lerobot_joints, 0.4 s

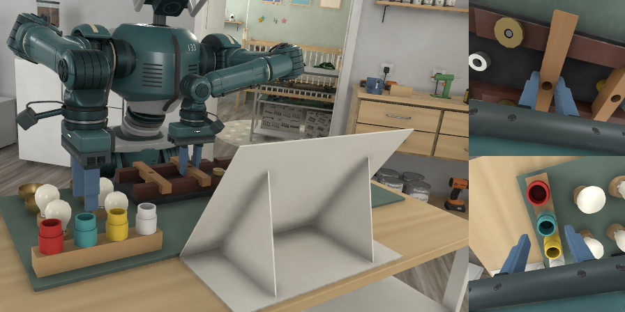R joints 107 38 -121 47 -67 85 -85, 596 -404 132, 0 0 -100, -100 2 0, 54. L joints 99 3 -103 97 -83 77 -89, 366 -65 59, 0 0 -100, -1 -100 0, 24. Torso joints 316. Base. Camera 1290 -630 444, -76 58 -30, 58 81 10
{"right_j1.pos": 107.3, "right_j2.pos": 38.4, "right_j3.pos": -120.7, "right_j4.pos": 47.3, "right_j5.pos": -66.6, "right_j6.pos": 85.1, "right_j7.pos": -84.7, "right_grip.pos": 49, "left_j1.pos": 98.6, "left_j2.pos": 3.4, "left_j3.pos": -102.9, "left_j4.pos": 97.4, "left_j5.pos": -82.7, "left_j6.pos": 76.6, "left_j7.pos": -88.5, "left_grip.pos": 21, "t1.pos": 316.2, "forward.pos": 0.0, "left.pos": 0.0, "turn_left.pos": 0.0}

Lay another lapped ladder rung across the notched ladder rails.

{"right_j1.pos": 107.3, "right_j2.pos": 38.4, "right_j3.pos": -120.7, "right_j4.pos": 47.2, "right_j5.pos": -66.6, "right_j6.pos": 85.1, "right_j7.pos": -84.8, "right_grip.pos": 49, "left_j1.pos": 98.2, "left_j2.pos": 3.3, "left_j3.pos": -103.3, "left_j4.pos": 97.3, "left_j5.pos": -83.1, "left_j6.pos": 76.2, "left_j7.pos": -88.4, "left_grip.pos": 32, "t1.pos": 316.1, "forward.pos": -0.1, "left.pos": 0.0, "turn_left.pos": 0.0}
